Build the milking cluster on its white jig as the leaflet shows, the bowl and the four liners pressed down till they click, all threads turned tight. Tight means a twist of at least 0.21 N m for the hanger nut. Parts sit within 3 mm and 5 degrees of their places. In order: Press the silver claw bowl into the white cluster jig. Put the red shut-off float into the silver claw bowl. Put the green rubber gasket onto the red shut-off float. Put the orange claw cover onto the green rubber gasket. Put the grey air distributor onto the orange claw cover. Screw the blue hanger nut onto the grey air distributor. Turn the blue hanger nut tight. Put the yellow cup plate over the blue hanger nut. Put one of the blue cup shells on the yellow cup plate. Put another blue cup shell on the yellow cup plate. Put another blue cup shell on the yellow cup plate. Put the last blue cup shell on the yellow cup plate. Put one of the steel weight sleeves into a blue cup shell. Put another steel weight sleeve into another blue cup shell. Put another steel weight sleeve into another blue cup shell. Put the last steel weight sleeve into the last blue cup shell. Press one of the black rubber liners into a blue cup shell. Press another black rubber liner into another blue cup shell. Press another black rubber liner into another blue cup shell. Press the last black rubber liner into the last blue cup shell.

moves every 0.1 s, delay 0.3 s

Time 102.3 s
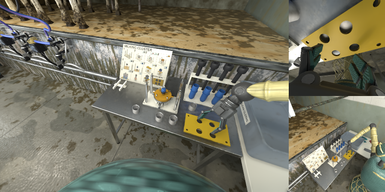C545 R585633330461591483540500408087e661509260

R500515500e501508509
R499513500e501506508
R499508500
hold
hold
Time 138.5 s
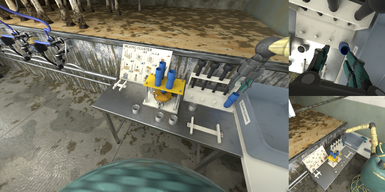C545 R638605374499600500593501464052e658506263

hold
hold
hold
R501506500
R502513500
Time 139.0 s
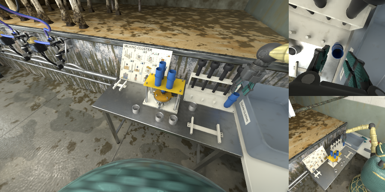C545 R641609374500600500593500464052e658507263

R502519500
R500521500
R499518500e503508504
R499513499
R499507499
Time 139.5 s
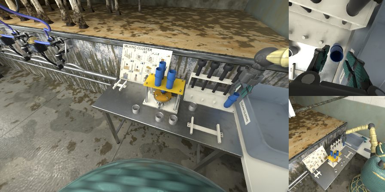C545 R642616374500600500593500464052e659509266

hold
hold
hold
R500499500500500500479
hold
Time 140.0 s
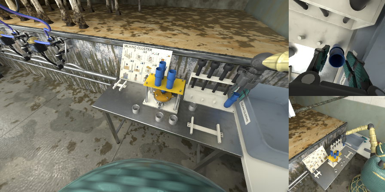C545 R642620374500600500593500464053e659511267

hold
hold
R499498500
R499490500
R499478500500500500490
R497464500e498489490
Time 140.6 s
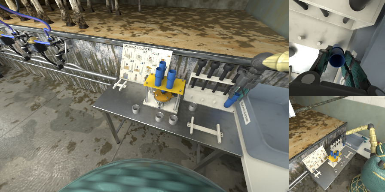C545 R642620374500600500593500464037e659511266

R493454501e496486489
R484452503e491482494
R474455505e486479500
R465461507e483478505
R460466507e482478508
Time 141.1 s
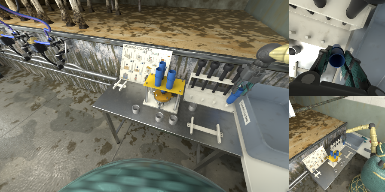C545 R640604374500600500593500464037e657505262

R457470508e481479511
R454473508e479479513
R452477508e478480514
R452479509e477481515
R452481509e477483516
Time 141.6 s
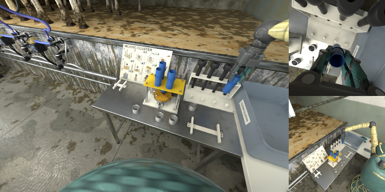C545 R620585378501600500593499464037e647493267

R451483509e476484517
R450485509e475484517
R450485509e473485518
R450485509e472486518
R450486509e472487518
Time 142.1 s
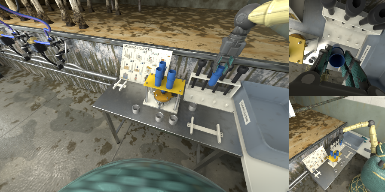C545 R594575383501600500593499464037e633483276

R449488509e470487519
R449490509e470489519
R449492509e469491519
R449495509e468492520
R451501509e469495521
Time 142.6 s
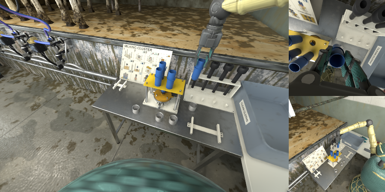C545 R567568388501600499593499464037e617476287

R456508508e472498521
R471514505e482501516
R486516502e492503511
R497510500e499503505
R500504500e500501502
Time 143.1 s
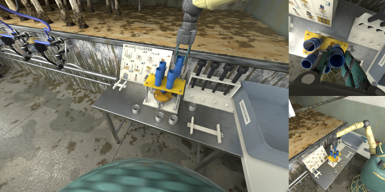C545 R542569393501600499593499464037e602473298

Re500500501
R499500500
hold
hold
hold
